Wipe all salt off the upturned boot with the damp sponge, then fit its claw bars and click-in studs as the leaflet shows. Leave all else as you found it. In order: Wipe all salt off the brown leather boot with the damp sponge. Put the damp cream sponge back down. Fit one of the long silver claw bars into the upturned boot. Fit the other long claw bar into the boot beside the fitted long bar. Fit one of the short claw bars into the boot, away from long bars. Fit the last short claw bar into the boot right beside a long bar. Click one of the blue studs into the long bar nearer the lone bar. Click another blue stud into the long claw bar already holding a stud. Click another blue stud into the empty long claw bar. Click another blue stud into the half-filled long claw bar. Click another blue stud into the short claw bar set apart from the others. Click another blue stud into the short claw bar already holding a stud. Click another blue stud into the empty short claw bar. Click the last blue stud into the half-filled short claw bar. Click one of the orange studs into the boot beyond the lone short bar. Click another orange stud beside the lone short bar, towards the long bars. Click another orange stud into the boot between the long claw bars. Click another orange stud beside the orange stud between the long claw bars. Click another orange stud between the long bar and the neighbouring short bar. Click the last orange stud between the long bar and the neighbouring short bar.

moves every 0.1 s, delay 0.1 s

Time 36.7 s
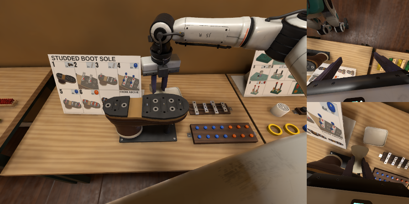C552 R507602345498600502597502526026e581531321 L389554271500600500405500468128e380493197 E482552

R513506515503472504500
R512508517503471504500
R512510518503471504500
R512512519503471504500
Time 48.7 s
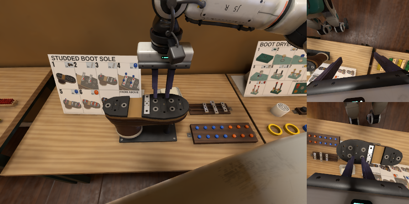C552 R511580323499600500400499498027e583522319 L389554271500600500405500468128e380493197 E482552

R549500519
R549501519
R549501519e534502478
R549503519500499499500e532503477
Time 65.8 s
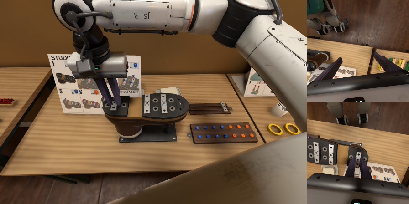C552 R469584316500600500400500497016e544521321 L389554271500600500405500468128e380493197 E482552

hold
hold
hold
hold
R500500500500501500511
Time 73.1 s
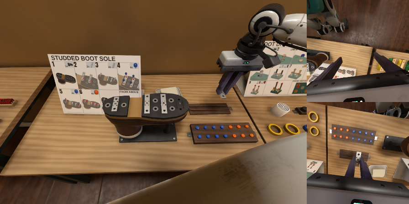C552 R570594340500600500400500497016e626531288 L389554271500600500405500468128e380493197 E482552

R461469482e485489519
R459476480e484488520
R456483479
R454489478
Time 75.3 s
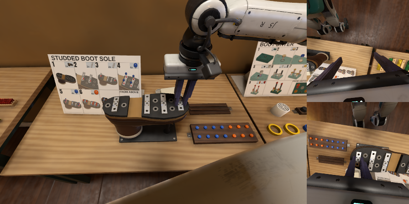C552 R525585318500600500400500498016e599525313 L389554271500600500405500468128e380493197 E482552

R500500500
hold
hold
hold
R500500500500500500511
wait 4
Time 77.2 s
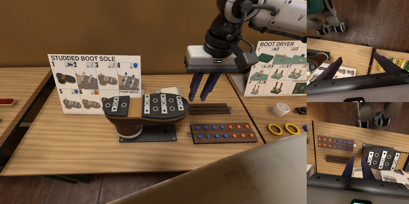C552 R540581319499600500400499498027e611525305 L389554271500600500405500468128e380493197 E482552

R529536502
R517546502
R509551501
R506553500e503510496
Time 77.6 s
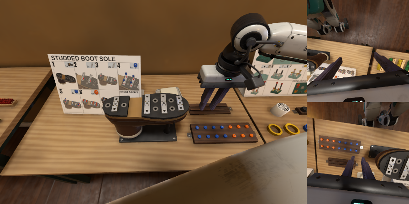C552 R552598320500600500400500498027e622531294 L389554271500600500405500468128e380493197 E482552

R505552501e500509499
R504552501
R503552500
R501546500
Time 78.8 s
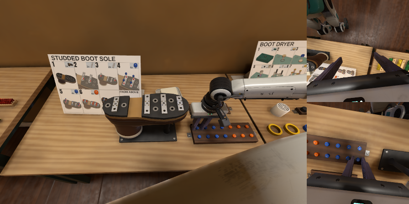C552 R554637320500600500400500498027e620542296 L389554271500600500405500468128e380493197 E482552

hold
R500500500500500500472
hold
hold
hold
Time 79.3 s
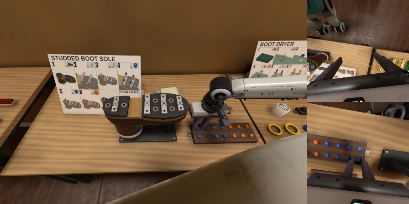C552 R554637320500600500400500497026e620542296 L389554271500600500405500468128e380493197 E482552

R500498500
R500486500
R500471500
R500458500
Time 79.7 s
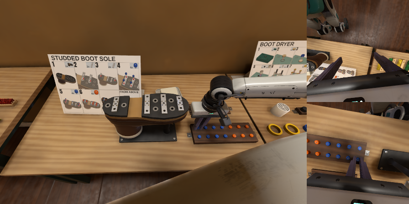C552 R554635320500600500400500497013e620541295 L389554271500600500405500468128e380493197 E482552

R499450500
R500447500
R500446500e503484498
R500445500
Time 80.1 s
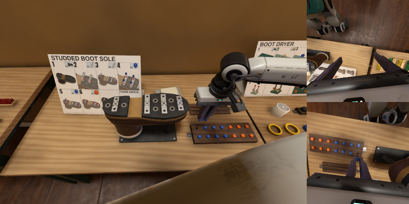C552 R554613320500600501400500497013e623535292 L389554271500600500405500468128e380493197 E482552

R499446499
R495447500
R488449501
R475456502
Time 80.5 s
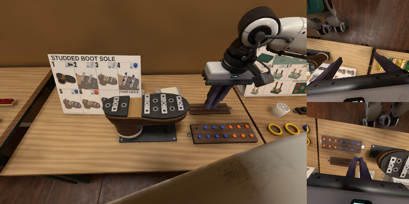C552 R553589320500600501400500497013e623529293 L389554271500600500405500468128e380493197 E482552

R462465503e468483533
R453479504e460481535
R447491505e455486534
R445499505
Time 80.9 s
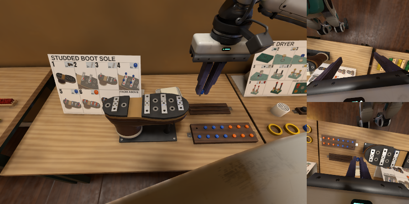C552 R541574321500600500400500497013e609522306 L389554271500600500405500468128e380493197 E482552

R445503504
R446504504
R447504504
R452503504
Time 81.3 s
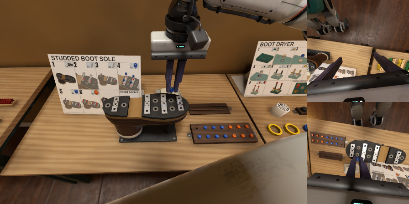C552 R514574323501600500400501497013e587520318 L389554271500600500405500468128e380493197 E482552

R461503504
R476505503
R490507501
R497506501
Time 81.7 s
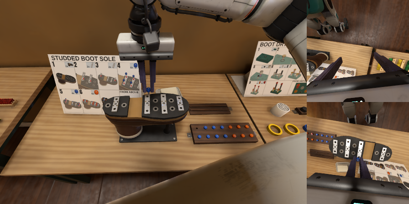C552 R497576324501600500400501497013e571519322 L389554271500600500405500468128e380493197 E482552

hold
R500500500
hold
R501501500
R500507500
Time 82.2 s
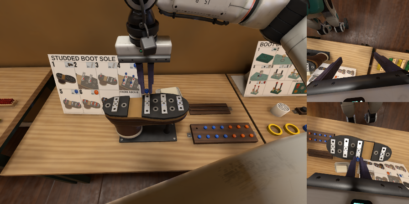C552 R496577324500600500400500497013e570520322 L389554271500600500405500468128e380493197 E482552

R500514501
R500517501e502503500
R500516500e502503500
R500514500e501507501
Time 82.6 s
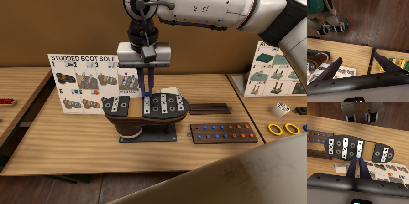C552 R496582325500600500400500497013e571522322 L389554271500600500405500468128e380493197 E482552

R500514500
R500514500
hold
hold
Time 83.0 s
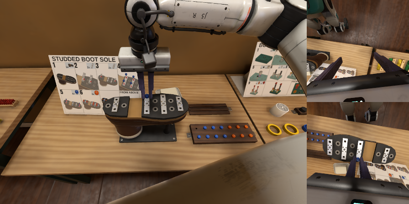C552 R496584325500600501400500497013e571523323 L389555271500600500405500468128e380494197 E482552

hold
R500509500
R500505500
R500502500
R500500500500500500513
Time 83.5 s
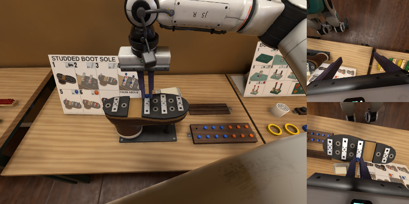C552 R496584325500600500400500497013e571523322 L389555271500600500405500468128e380494197 E482552

hold
hold
hold
R500499500
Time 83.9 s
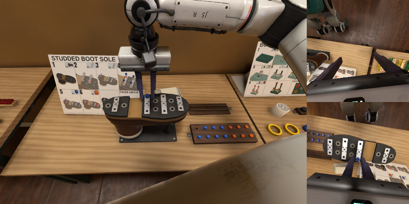C552 R496584324500600500400500497026e571523322 L389555271500600500405500468128e380493197 E482552

hold
hold
hold
R502490500
R506482499
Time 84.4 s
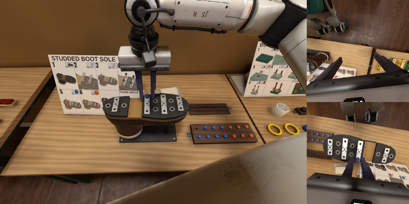C552 R496584324500600500400500497026e571523322 L389555271500600500405500468128e380493197 E482552

R518486495
R530494491
R541498489
R548499487
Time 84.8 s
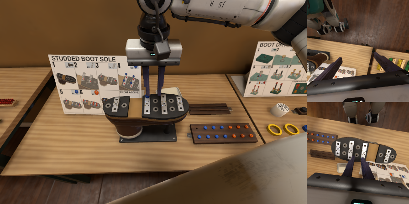C552 R504578322500600501400500497026e579521321 L389555271500600500405500468128e380493197 E482552

R550500486
R550501486
R551501486
R551502486
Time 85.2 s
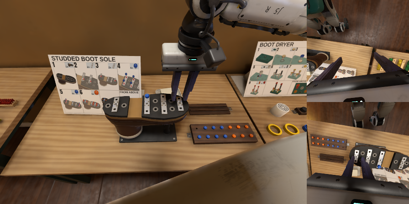C552 R525578317499600501400499497026e600523312 L389555271500600500405500468128e380494197 E482552

R549508486
R545517487
R536530490
R525542493
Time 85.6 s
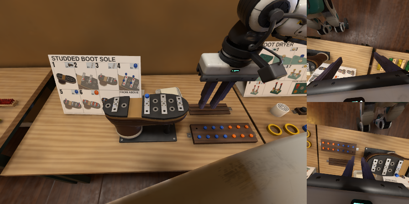C552 R547582311499600501400499497026e620528296 L389555271500600500405500468128e380494197 E482552

R514548496
R505550499
R501552500
R500552500
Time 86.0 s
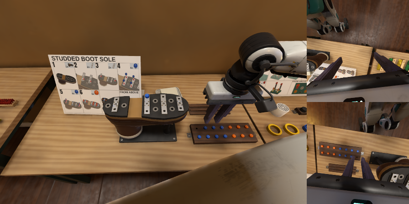C552 R554603309500600500400500497026e626533288 L389555271500600500405500468128e380494197 E482552

R500551500e495509507
R500550500
R500543501
R500535500
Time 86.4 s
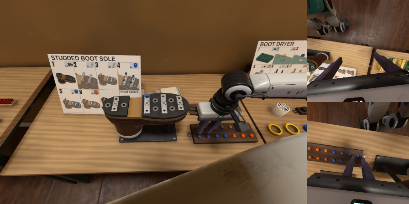C552 R554625309500600500400500497026e624537290 L389554271500600500405500468128e380493197 E482552

R500524500
R500514500
hold
R500501500
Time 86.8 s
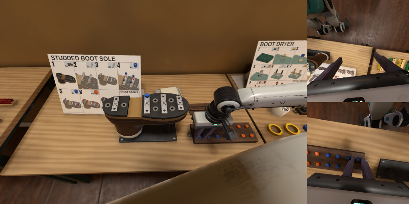C552 R554637309500600500400500497026e622541293 L389554271500600500405500468128e380493197 E482552

hold
hold
R500500500500500500474
hold
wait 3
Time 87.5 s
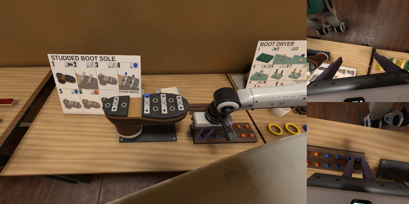C552 R554637309500600500400500497022e622541293 L389554271500600500405500468128e380493197 E482552

hold
R500497500
R500487500
R500475500
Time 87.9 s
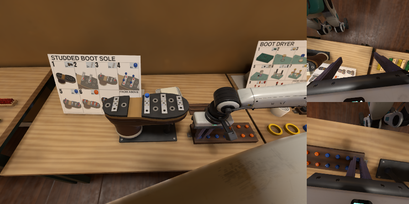C552 R554636309500600500400500497013e622541292 L389554271500600500405500468128e380493197 E482552

R500463500
R500454500
R500450500
R500450500
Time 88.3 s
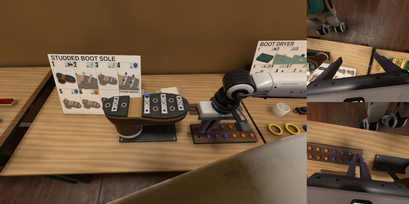C552 R554618309500600501400500497013e625537289 L389554271500600500405500468128e380493197 E482552

R500450500
R499450499
R497450499e497486505 Le500499500
R493451500
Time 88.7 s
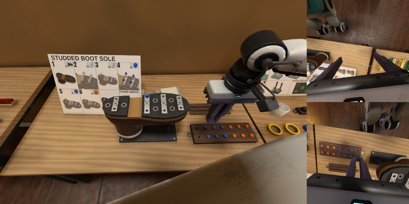C552 R554596309500600501400500497013e627532287 L389554271500600500405500468128e380493197 E482552

R484454501
R473460500
R462471500
R454481501
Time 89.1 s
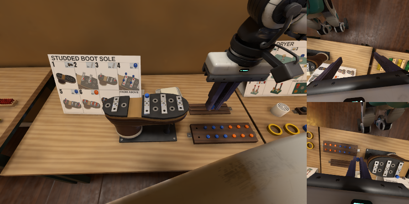C552 R545577309500600501400500497013e620526296 L389554271500600500405500468128e380493197 E482552

R450491501e454485536
R449497500e454486530
R449499500
R449500501
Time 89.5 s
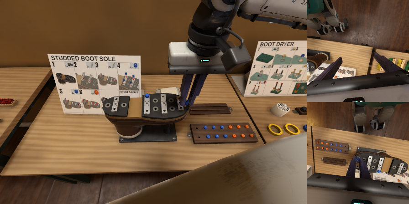C552 R523573309501600500400501497013e600519312 L389554271500600500405500468128e380493197 E482552

R450501501
R453502500
R462504500
R473507501
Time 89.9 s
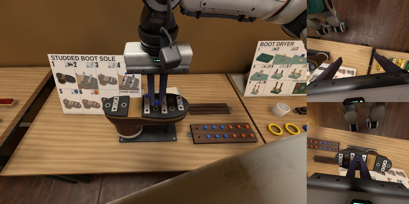C552 R502573309501600500400501497013e577516320 L389554271500600500405500468128e380493197 E482552

R485509501
R495509500
R499505500
hold
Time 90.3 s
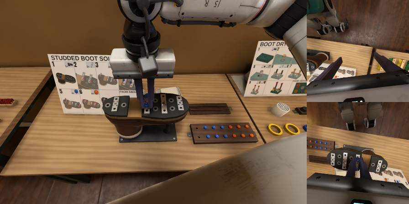C552 R496577309500600500400500497013e570518322 L389554271500600500405500468128e380493197 E482552

R500500500
hold
R500501500
R500508501e501500500
R500514501
R501516501
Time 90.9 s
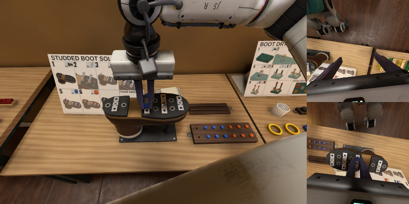C552 R496579309500600500400500497013e570518322 L389554271500600500405500468128e380493197 E482552

R501517500
R500514500
R500513500
R500514501
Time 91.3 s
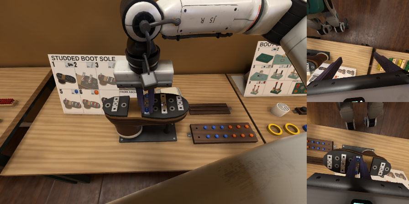C552 R496584309500600501400500497013e570521322 L389554271500600500405500468128e380493197 E482552

hold
hold
hold
R500508501
R500504501
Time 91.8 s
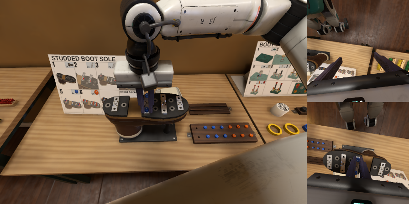C552 R496584309500600501400500497013e570521323 L389554271500600500405500468128e380493197 E482552

R500501501
R500499500500500500513
R500498500
hold
hold
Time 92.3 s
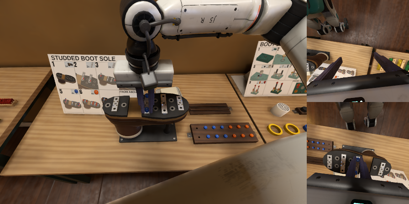C552 R496584309500600500400500497013e570521322 L389554271500600500405500468128e380493197 E482552

hold
hold
hold
hold
R502490501
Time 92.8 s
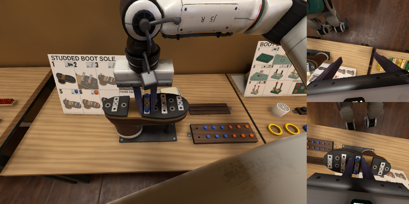C552 R496583309500600500400500497026e570521322 L389554271500600500405500468128e380493197 E482552

R507482501
R519486503
R533494505
R544498508
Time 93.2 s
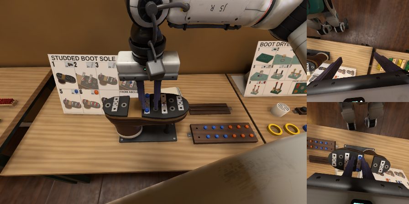C552 R501578310500600500400500497026e575519321 L389554271500600500405500468128e380493197 E482552

R550500508
R553500508e551504478
R553500508e549505474
R553500508e547507470
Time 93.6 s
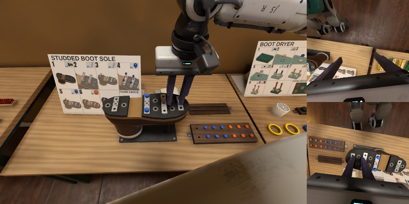C552 R519578313499600500400499497026e597521314 L389554271500600500405500468128e380493197 E482552

R553502508e543509467
R552508508e540510464
R549516508
R541528507
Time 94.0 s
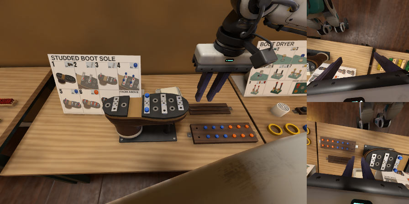C552 R545579317499600500400499497026e617525299 L389554271500600500405500468128e380493197 E482552

R533539506
R522546504
R514550502
R509552502
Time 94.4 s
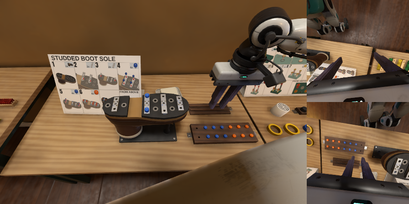C552 R560595320499600500400499497026e627531286 L389554271500600500405500468128e380493197 E482552

R507552502
R505553501
R503552500
R501545500
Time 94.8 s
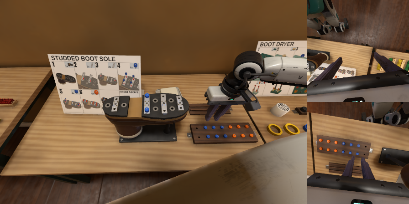C552 R563619321500600500400500497026e628535285 L389554271500600500405500468128e380493197 E482552

R501536501
R500525500e495504507
R500514500
R500505501
